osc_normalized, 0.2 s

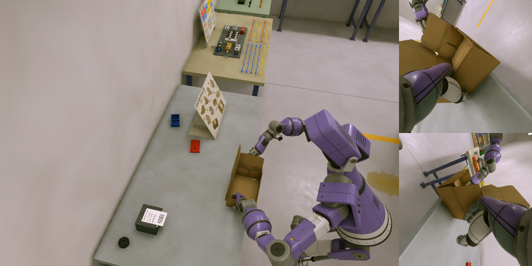R 521 -157 890, 60 13 -79, -14 99 6, 43, tips 15 18 125, 21 75 126, 4 76 126, -12 76 122. L 492 176 800, 40 11 -91, -17 98 4, 7, tips 12 -44 124, 21 -67 124, 4 -65 124, -12 -64 121. Base. Camera 327 1020 2202, 30 -64 -71, -90 -44 2

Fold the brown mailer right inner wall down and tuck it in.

[-0.021, 0.172, 0.015, 0.011, -0.072, -0.005, 0.11, 0.000, 0.000, 0.000, 0.000, 0.000, 0.000, 0.000, -0.001, -0.006, 0.000, 0.000, 0.000, 0.000, 0.000, 0.000, 0.000, 0.000, 0.000, 1.00, 0.000, 0.000, 0.000, 0.000, 0.000, 0.000, 0.000, 0.000, 0.000, 0.000, 0.000, 0.000, 0.000, 0.000, 0.000]
